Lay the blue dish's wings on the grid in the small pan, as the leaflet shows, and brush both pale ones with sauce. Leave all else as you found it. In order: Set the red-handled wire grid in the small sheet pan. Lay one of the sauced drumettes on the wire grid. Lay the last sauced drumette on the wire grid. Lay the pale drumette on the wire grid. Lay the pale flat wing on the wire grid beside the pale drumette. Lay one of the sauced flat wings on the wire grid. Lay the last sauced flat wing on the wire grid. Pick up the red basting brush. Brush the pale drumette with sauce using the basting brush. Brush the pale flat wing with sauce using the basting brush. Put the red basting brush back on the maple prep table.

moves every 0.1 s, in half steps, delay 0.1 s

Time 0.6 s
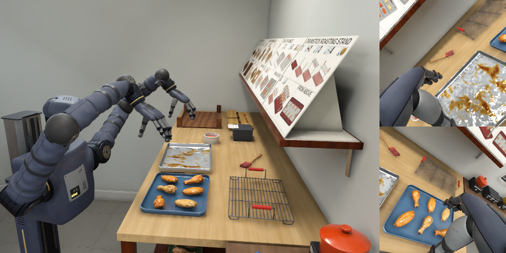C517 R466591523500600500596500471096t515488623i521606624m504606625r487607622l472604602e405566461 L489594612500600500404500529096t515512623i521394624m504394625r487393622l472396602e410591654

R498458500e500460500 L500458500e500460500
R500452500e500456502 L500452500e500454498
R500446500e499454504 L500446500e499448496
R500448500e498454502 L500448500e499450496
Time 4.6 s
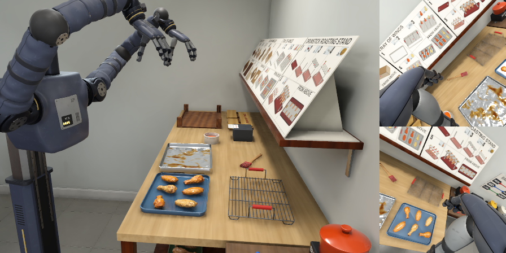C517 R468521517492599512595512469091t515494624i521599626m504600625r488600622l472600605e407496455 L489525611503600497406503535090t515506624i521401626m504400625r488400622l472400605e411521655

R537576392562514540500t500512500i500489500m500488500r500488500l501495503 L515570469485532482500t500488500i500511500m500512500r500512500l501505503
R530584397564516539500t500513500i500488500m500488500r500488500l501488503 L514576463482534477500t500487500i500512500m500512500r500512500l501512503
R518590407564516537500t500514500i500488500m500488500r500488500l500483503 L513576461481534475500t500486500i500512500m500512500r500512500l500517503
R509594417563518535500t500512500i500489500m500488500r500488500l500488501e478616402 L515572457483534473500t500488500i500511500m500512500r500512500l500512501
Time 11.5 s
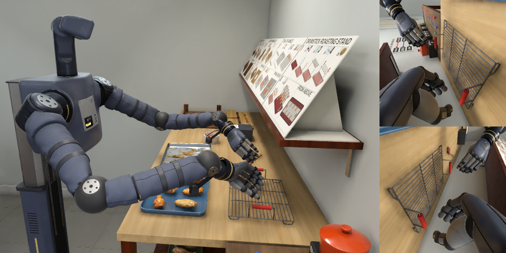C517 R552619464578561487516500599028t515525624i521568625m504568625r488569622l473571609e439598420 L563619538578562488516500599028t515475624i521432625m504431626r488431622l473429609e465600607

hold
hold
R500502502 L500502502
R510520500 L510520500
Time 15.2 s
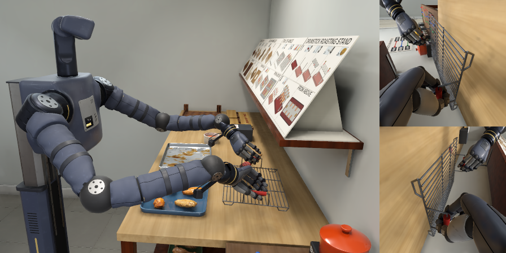C517 R554622465578562488516500599000t515542623i521551625m505556626r488555622l472549610e441599423 L566622539578562488516500599000t515458623i520449625m504443626r488446622l472450610e466600606

R469478601500498500500 L461478602
R465486612500498500500 L460488615500496500500e449494590
R465492612500498500500 L460494615
R467498612500496500500 L458498615500496500500
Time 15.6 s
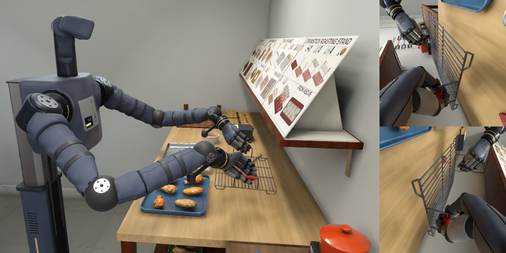C517 R549617485578562489514500599000t515542623i521551625m505556626r488555622l472549610e443600427 L559618559578561489514500599000t515458623i520449625m504443625r488446622l472450610e457600622

R467498612t503513495 L457498613
R465498612500496500500 L457498613500496500500
R463496612 L458496615
R465496612502498500500 L458496615500496500500
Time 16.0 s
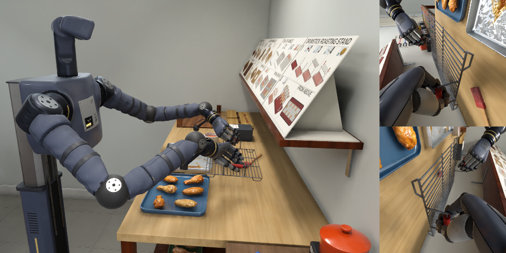C517 R542617509578562491511500599000t515542623i521551625m505556626r488555622l472549610e446605438 L550617583579561491511500599000t515458623i520449625m504444625r488446622l472450610e444597638

R465498612502498500500 L457496613
R465498612500496500500 L457498613500496502500
R465496612 L459498613500496502500e443466543
R467496610500498500500 L459498613500496500500t503485494
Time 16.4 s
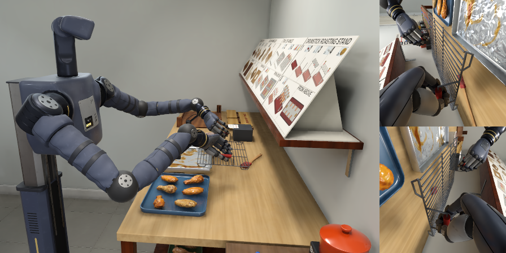C517 R535617533579562493509500600000t515542623i521551625m505556626r488555622l472549610e450608453 L541617608579561493509500600000t515458623i520449625m504444625r488446622l472450610e431593649

R468500605500496500500r500497499 L461500609500496500500
R474504582e508492554 L469506585
R481508554e511486528 L480508556500496500500
R492508524e508488509 L490506526
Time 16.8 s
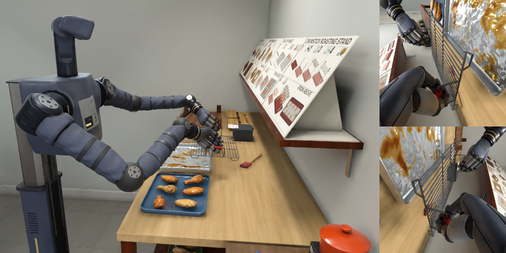C517 R528617555579562495506500600000t515542623i521551625m505556626r487555622l472549610e452608468 L533617630579561494507500600000t515458623i520449625m504444625r488446622l472450610e422587655

hold
hold
hold
B499500500
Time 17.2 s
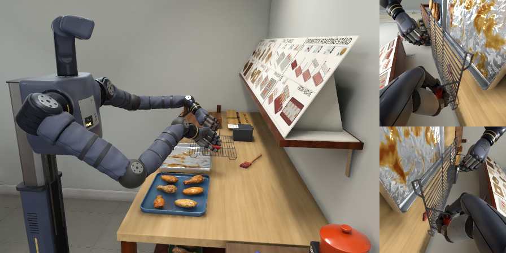C517 R527618558579561495506500600000t515542623i521551625m505556626r487555622l472549610e453606469 L532618633579561495506500600000t515458623i520449625m504444625r488446622l472450610e420587656

B491500500
B476500500
Rt504513495 B461500500
B451500500
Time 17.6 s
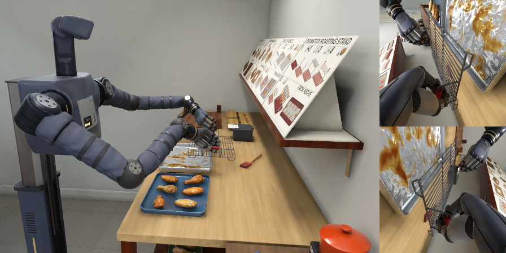C517 R525619559578562495506500600000t515542623i521551625m505556626r487555622l472549610e448606470 L529619633578562495506500600000t515458623i520449625m504444626r488446622l472450610e416587656

B448500500
B451500501
B461500500
R510506498 B477500500
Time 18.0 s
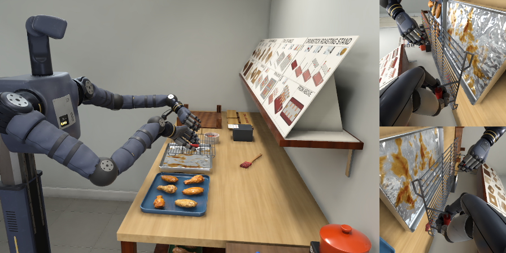C517 R501617561579561495506500600000t515542623i521551625m505556626r487555622l472549610e428606472 L506617636579561495506500600000t515458623i520449625m504444626r488446622l472450610e395586659

hold
hold
L506504499500500502500
hold
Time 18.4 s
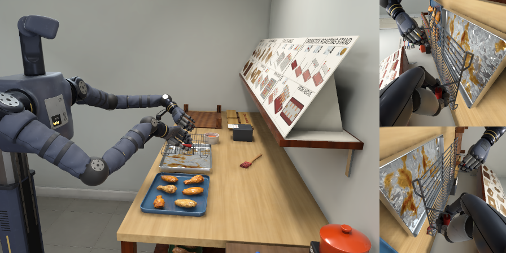C517 R497618562579561495506500600000t515542623i521551625m505556626r487555622l472549610e422606473 L501618637579561495506500600000t515458623i520449625m504444626r488446622l472450610e389586660

hold
Rr501497498 Lr500502499
hold
hold
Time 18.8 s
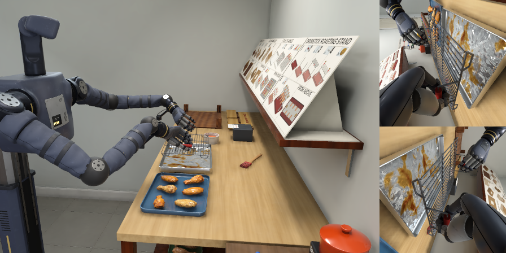C517 R496618562579561495506500600000t515542623i521551625m505556626r487554621l472549610e422606473 L501618637579562495506500600000t515458623i520449625m504444626r488446622l472450610e389587659

Rr500498499 L500498500
hold
R498500498 L498500498
R501520496e501500492 L501520496
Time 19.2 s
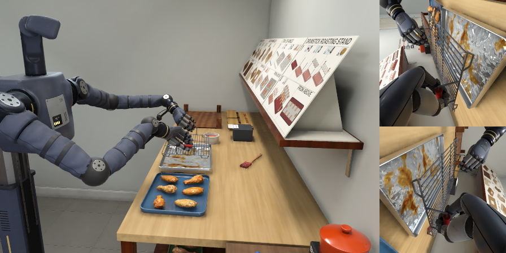C517 R497618562579562495506500600000t515542623i521551625m505556626r488555621l472549610e422606473 L501618637579562495506500600000t515458623i520449625m504444625r487446622l472450610e389586659

R505542493e501498484 L505542495
R505556493e496506487 L507556495
R504560497 L504560497
R500552498 L500550500
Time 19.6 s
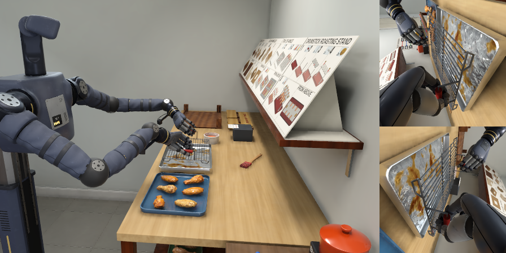C517 R498626561579562495506500600000t515542623i521551625m505556626r487555621l472549610e422606471 L502626636579562495506500600000t515458623i520449625m504444625r487446622l472450610e391591657

R498536498 L498536500
R498518498 L498518500
hold
hold
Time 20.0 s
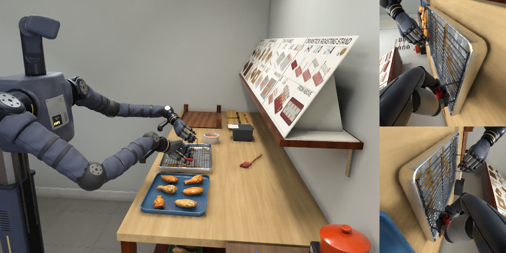C517 R498634561579562495506500600000t515542623i521551625m505556626r487555621l472549610e420610471 L502634636579561495507500600000t515458623i520449625m504444625r487446622l472450610e391595655

Rt502507497i500495498m500497499r500499500 Lt501492497i500505498m500503499r500501500
Rt500501500i500499500m500499500r500499500 L500498500t500499500i500501500m500501500r500501500
R500496500t500498500i500501500m500501500r500501500l500502500 L500496500t500501500i500499500m500499500r500499500l500498500
Rt500497500i500503500m500503500r500503500l500503500 Lt500503500i500498500m500497500r500497500l500497500
R500496500t500496500i500504500m500504500r500504500l500504500 L500496500t500503499i500495500m500496499r500496500l500496500
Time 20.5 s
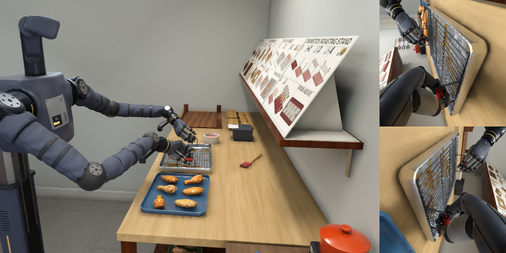C517 R498634561579562495506500600000t515541624i521552626m505557626r487555621l472550610e420610471 L502634636579562495506500600000t515460624i520448626m504442626r487445622l472450610e391595655

R498496498t500493500i500511501m500507499r500508500l500509500 L500494500t500507500i500490500m500493499r500492500l500491500
R498496498t500484501i500517500m500513499r500515500l499521500 L498494498t500516501i500485501m500487500r500487500l500480500
R500494500t500477501i500520500m500520500r500519500l500525500 L498494498t500523501i500478500m500481500r501483500l500474500
R500484500t500479501i500518499l501522500 L500486500t500521501i500481500r500481500l500479500
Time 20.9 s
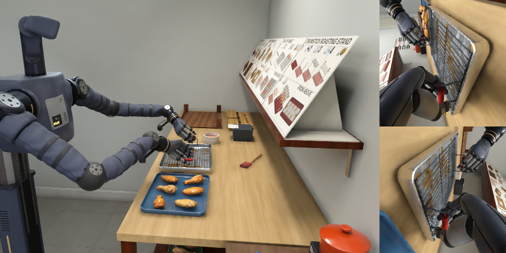C517 R498633561579562495507500600021t515530624i521565626m505568625r487567621l471565610e420609471 L502633636579562495506500600021t514470624i520436626m504432625r487434622l472435610e391595655

R500470500i500513500r500511500l501513499 L500470500i501486499m500490500l500486499
R500448500l501507499 L500446498l501494499
R498430500 L500430498e497464517
R498434498 L500436500t501501500e499466514
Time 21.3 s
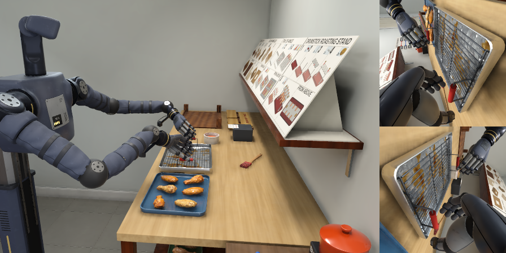C517 R498625561579561495507500600053t515513625i521581626m505581626r487581621l472583609e422607471 L502625636579562495506500600053t514487625i521419625m504419626r487419622l472417609e390592657

R500454498 L498456500e500476510
R502476500 L500476498
hold
R500500500
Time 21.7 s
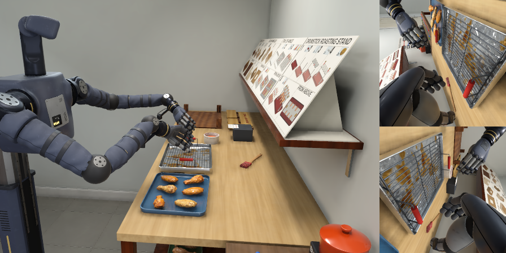C517 R498617561579562495506500600054t515512625i521581626m505581626r487581621l473584609e425603471 L502617636579562495506500600054t515488625i521419625m504419626r487418622l473417609e390586659

L500500500
hold
Lt500502500i500496501m501498500r500501499
Lt500510501i501491502m501492501r501515495l501507500
Lt500518500i502482501m502483501r502535478l504529493
Lt500521498i502483499m502479500r502538458l506543473
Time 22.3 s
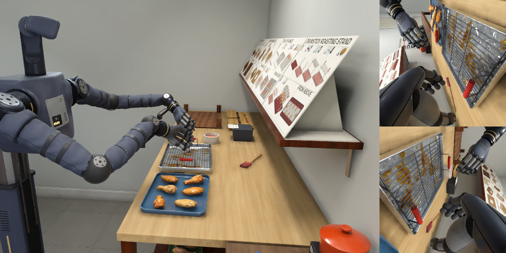C517 R498617561579562495507500600054t515512625i521581626m505581626r487581621l473584609e425603471 L502617636579562495506500600065t515494625i522412627m504414626r488427619l473421609e390586659

Li502488498m502483499r502525451l505536456
Lt500508498i501493498r500507468l502517461
Lr500501485
Lr500500496l500499492
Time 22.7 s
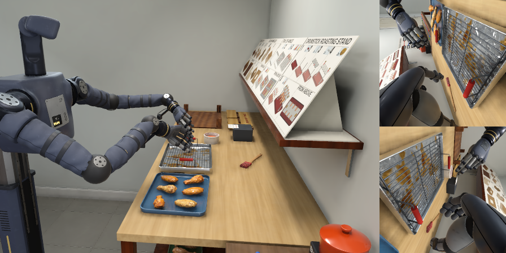C517 R498617561579562495507500600054t515512625i521581626m505581626r487581621l473584609e425603471 L502617636579562495506500600096t515511623i524396625m506395626r489459569l479462565e390586659

hold
R499498496 L499500496t500491501i500504501m500504499l501499497
R496496476501506504500 L501500484501498504500t500483501i500512501m500511499
R493494452504512509500 L503500463500496512500t500484501m500512500
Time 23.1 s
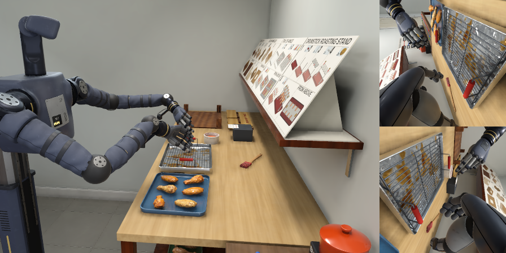C517 R497617560578562494507500600054t515512625i521581626m505581626r487581621l473584609e425603471 L502617635578562495506500600096t515508624i524397625m506397625r490460566l479461560e390587659

R490490421505520517500 L505500436500494520500t500487500i500512500m500513500
R489486392506526521500 L507502413501492528500i500511500m500513501
R488484378508530523500 L507502401502490532500t500493500i500512500m500512500
R488486374510532523500 L508500397500488535500t500492500i500502500m500502500r500500499
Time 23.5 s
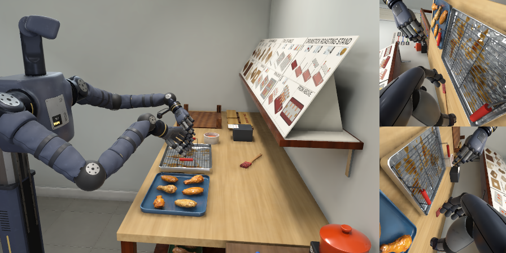C517 R495615542569571486522498597054t515512625i521581626m505581626r487581621l473584609e423604461 L503618621567574499501500600064t515492624i524413626m506413625r490460566l479461560e395586658

R486486375512532524500 L510502395498486535500t500497500i500501500m500502500
R486486375512532524500 L510504395498488535500t500498500i500501500m500502500
R486486375514532522500 L508504395496488535500t500496500i500505500m500505500r500500499l500500499
R486486375514532520500 L510504395496488535500t500499500i500500499m500501500r500500501l500499500
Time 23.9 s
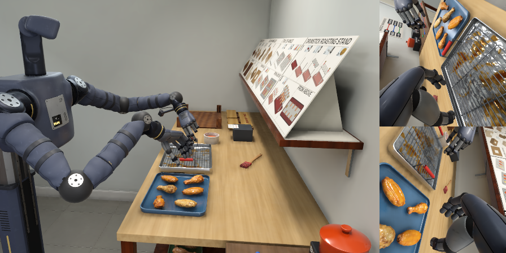C517 R491612515552583479545495589054t515512625i521581626m505581626r487581621l473584609e417605446 L504619599546589504492500600055t515487624i524416626m506417625r490460566l479461560e409589650

R485486373516532520500 L510504397496488533500t500501500i500501500m500501500l500500501
R487486372518532519500 L510504397494488534500r500500501l500500501
R487486372520532519500 L508506397494488534500e565498429
R485486373519532517500 L510506397494488534500i500501500
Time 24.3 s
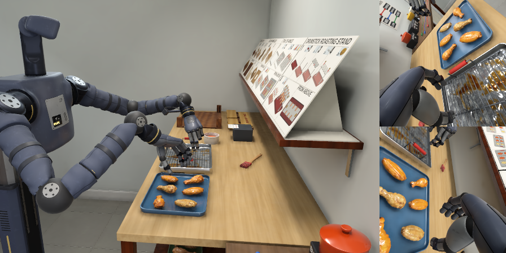C517 R487610488535592480565492576054t515512625i521581626m505581626r487581621l473584609e409605431 L505621577522598504483500599053t515487624i524418625m506419625r490460566l479461560e424591636

R485486373521532515500 L510506397492488534500
R485488373521532515500 L510508397492488534500
R485488371521532513500 L510508397492488532500
R485486373522530510500 L508508399490488532500
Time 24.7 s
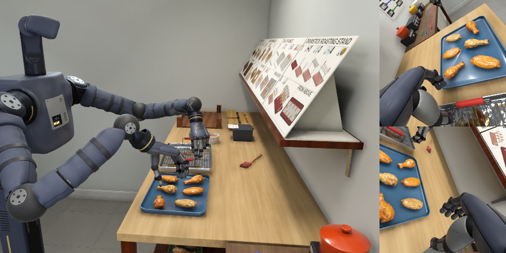C517 R484607461521597489582489557054t515512625i521581626m505581626r487581621l473584609e398602418 L506622555496600499475500597053t515487624i524419625m506419625r490460566l479461560e436590618

R484488375522530508500 L507506405489488530500
R485488383522528508500 L507506415490490526500
R488490409517522505500 L507504436493492519500
R491494439511516502500 L504502457494494513500
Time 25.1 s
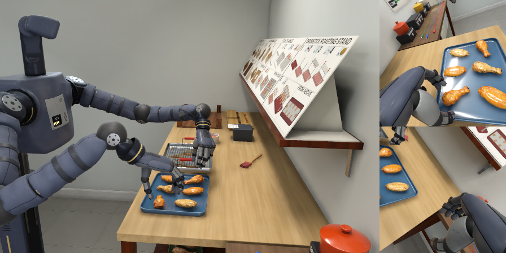C517 R480604436514599502592486536054t515512625i521581626m505581626r487581621l473584609e386599408 L507624535475596491467500594053t515487624i524419625m506419625r490460566l479461560e444588599

R495498470504508501500 L503502481
hold
L500500502
R500500502500500500500 L500500500500500500500
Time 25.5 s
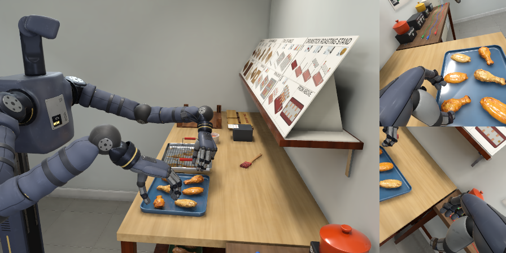C517 R479604431514599504594486531054t515512625i521581626m505581626r487581621l473584609e382598406 L507624531471595489465500594053t515487624i524419625m506419625r490460566l479461560e445587593

hold
hold
L498516500500502500500
L496534501
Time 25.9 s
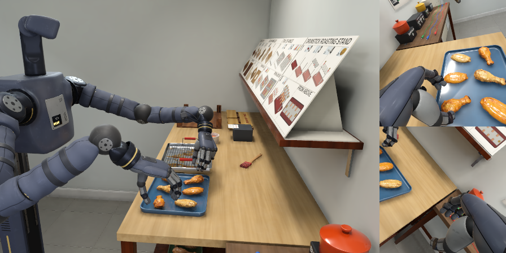C517 R479604431514599505594486531054t515512625i521581626m505581626r487581621l473584609e382598406 L507624531471595489466500594053t515487624i524419625m506419625r490460566l479461560e445587593

L496554501500502500500
L500562500
L500558500
L500540500
